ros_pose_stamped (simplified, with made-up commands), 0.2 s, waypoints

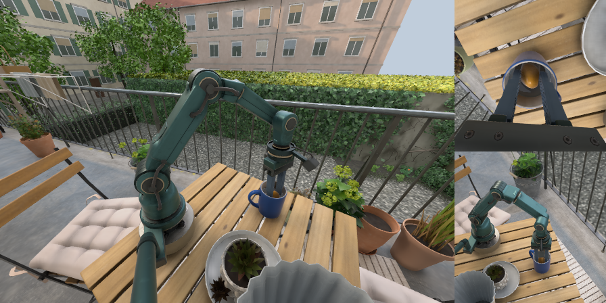R 312 -76 774, 2 -6 -100, -99 -15 -1, 30. Camera 38 -318 1129, 37 78 -51, 91 -43 0
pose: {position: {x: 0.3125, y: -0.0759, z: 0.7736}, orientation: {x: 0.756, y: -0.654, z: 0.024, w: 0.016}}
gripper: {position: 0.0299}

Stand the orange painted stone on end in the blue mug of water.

pose: {position: {x: 0.3127, y: -0.0769, z: 0.7723}, orientation: {x: 0.756, y: -0.653, z: 0.025, w: 0.017}}
gripper: {position: 0.0203}
